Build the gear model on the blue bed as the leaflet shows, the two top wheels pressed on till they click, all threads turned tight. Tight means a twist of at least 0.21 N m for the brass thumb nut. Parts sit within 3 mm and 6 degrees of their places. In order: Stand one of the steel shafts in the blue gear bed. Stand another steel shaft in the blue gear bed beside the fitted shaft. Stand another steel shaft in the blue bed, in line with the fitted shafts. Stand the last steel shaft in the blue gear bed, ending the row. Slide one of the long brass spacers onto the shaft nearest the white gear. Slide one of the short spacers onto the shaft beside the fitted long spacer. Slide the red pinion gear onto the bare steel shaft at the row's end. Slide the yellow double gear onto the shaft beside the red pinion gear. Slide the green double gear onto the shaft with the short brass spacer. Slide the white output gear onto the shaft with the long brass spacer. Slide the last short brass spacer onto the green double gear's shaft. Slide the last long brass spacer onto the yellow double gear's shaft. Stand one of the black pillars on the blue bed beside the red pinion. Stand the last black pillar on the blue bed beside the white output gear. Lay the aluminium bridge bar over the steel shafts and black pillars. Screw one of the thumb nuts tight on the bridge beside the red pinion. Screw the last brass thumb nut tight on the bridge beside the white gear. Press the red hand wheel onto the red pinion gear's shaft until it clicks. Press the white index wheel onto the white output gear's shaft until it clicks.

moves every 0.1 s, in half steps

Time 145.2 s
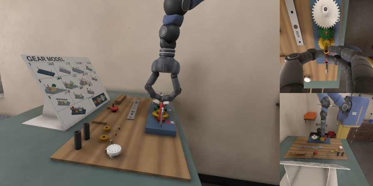C514 R527540390500600500598500480003t500485659i515513661m485507659e609385415

R502508499
R502508499
R502504499
hold
hold
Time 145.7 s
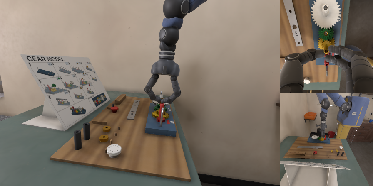C514 R527543390500600500598500480003t500485659i515513661m485507659e608386416

R502508496
R503520498
R502528499
R500526500
R500518497
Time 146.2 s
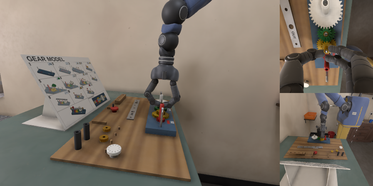C514 R527548390500600500598500480003t500485659i515513661m485507659e605390418

R502512496t500502499i500497498
Rt500501500i500499499
Rt500499500i500501500m500501500
Rt500498500i500502500m500503500
Rt500496500i500503500m500504500
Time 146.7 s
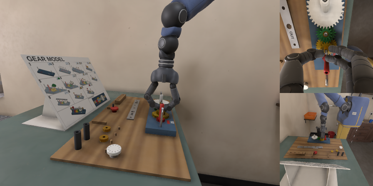C514 R527550390500600500598500480005t500484659i515515661m485507659e605392419

Rt500495500i500504500m500505500
Rt500492500i500507500m500512501
Rt500495500m500511501
Rt500498500
Ri500501499
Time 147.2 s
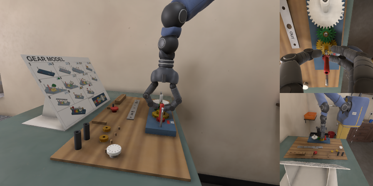C514 R527550390500600500598500480022t500476659i515522661m485520660e605392419

Rm500502500
hold
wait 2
R502482499
R500464497e512476489
R494438492
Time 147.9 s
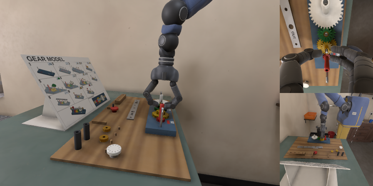C514 R527547390500600500598500480022t500477659i515521660m485522660e606389417

R484426482t500496500i500504500m500503500
R455438461
R429464442i500503500m500503500
R418490436e414528500
R420504436e416536503
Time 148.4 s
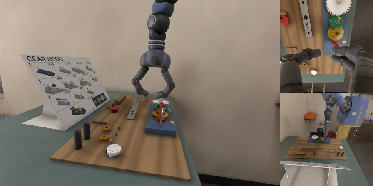C514 R513535379500600501598500480029t500473659i515525660m485525660e595384412

R424508439
R423508437
R420510432
R416512430
R411514431
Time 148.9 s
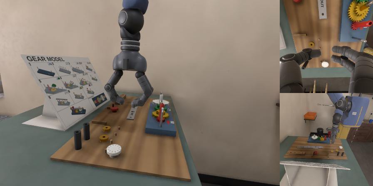C514 R491539362501600501598499480029t500473659i515525660m485525660e567384402

R410514429e406526464
R413512430e414542476
R416512434e422550480
R425512440e430550481
R438512448e439536477
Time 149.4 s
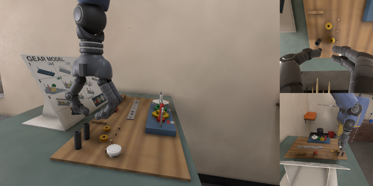C514 R468543344501600500598499480029t500473659i515525660m485525660e544393392

R455512461
R469512473
R484512484
R495508493
R502506499
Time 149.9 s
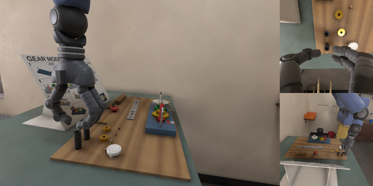C514 R460547338500600500598500480029t500473659i515525660m485525660e535396387

R503504500
R502502499
hold
hold
hold
R503506498
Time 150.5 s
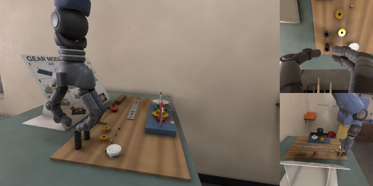C514 R460548338500600500598500480029t500473659i515525660m485525660e535396387

R503518498
R502526499
R502528499
R503524498
R503516498
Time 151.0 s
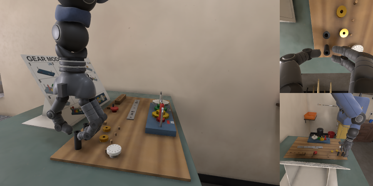C514 R460555338500600500598500480029t500473659i515525660m485525660e532400387

hold
R502498499
Rt500506500i500496500m500496500
Rt500507500i500495500m500495500
Rm500495500
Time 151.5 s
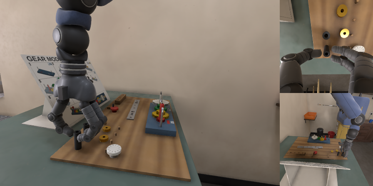C514 R460556338500600500598500480023t500477659i515522660m485522660e532400387

Rt500504500i500495500m500495500
Ri500495500m500495500
Rt500502500i500495500m500495500
Rt500503499i500495500m500495500
Rt500504499i500495500m500495500
